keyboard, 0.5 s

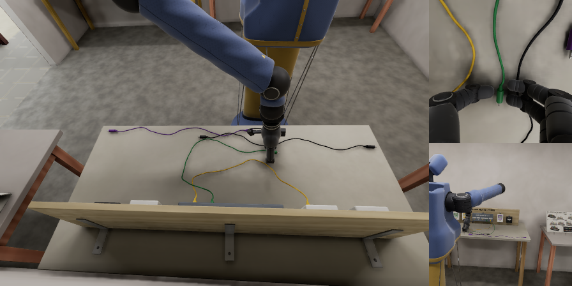R 194 716 431, 15 99 -2, 18 -1 98, 21, tips 0 -23 159, 15 21 159, -15 21 160. Camera 1570, -5 83 56, 100 6 0

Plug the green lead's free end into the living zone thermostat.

> f6 e1 x1 thumb 0 2 0 index 0 0 1 middle 0 -2 0
